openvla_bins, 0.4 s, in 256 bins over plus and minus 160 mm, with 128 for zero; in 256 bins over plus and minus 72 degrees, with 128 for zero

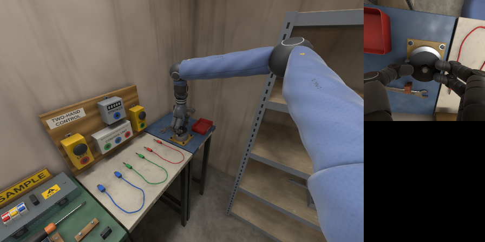R -3 50 890, 1 85 52, -51 45 -73, 43, tips 0 -34 159, 15 31 160, -15 31 160. Base. Head -13 31. Camera 583, 0 -85 -52

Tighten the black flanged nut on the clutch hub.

129 128 128 129 191 167 81 128 128 128 128 129 128 128 129 128 128 128 128 128 128
